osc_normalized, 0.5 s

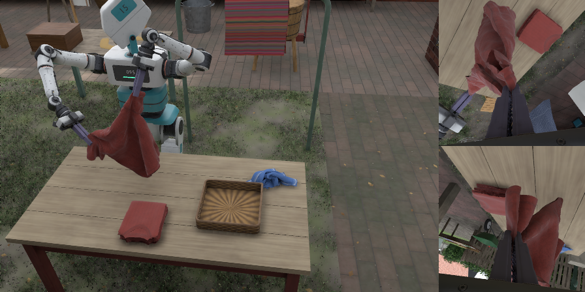R 592 -56 1061, 34 75 -57, -94 26 -21, 3. L 524 190 1307, 45 -24 -86, 67 73 15, 3. Base. Camera 1881 855 2106, -78 -17 -60, -19 98 -3

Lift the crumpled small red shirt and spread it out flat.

[0.010, -0.453, 0.329, -0.328, -0.008, 0.077, 0.92, 0.099, -0.072, -0.171, 0.087, -0.048, -0.403, 0.93, 0.000, 0.000, 0.000]
